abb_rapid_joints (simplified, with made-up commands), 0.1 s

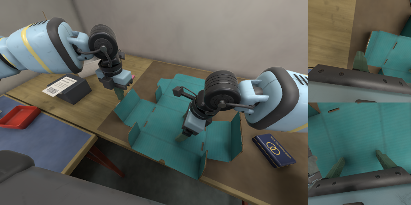R joints 122 30 -90 115 -93 76 7, 449 -40 17, 5 23 -97, 98 -20 0, 93. L joints 131 47 -92 107 -84 92 -130, 502 220 67, 0 0 -100, -19 -98 0, 0. Torso joints 315. Base. Head 13 48. Camera 217 18 394, 65 15 -75, 22 -98 0
T_ROB_R: MoveAbsJ [121.8,29.9,-90.4,114.7,-93.1,75.8,6.7], v10, fine, tool0;
T_ROB_R: g_MoveTo 93.4;
T_ROB_L: MoveAbsJ [131.2,46.6,-92.4,107.4,-83.7,91.6,-129.9], v10, fine, tool0;
T_ROB_L: g_MoveTo 0.0;
Set_torso [315.2];
Set_base [0.0,0.0,0.0];
Set_head [12.7,48.4];

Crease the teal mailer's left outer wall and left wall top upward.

T_ROB_R: MoveAbsJ [120.7,29.8,-91.6,114.7,-94.7,75.1,6.9], v80, fine, tool0;
T_ROB_L: MoveAbsJ [131.4,43.5,-91.6,107.6,-82.9,91.8,-126.6], v150, fine, tool0;
T_ROB_L: g_MoveTo 0.5;
Set_head [12.8,48.3];
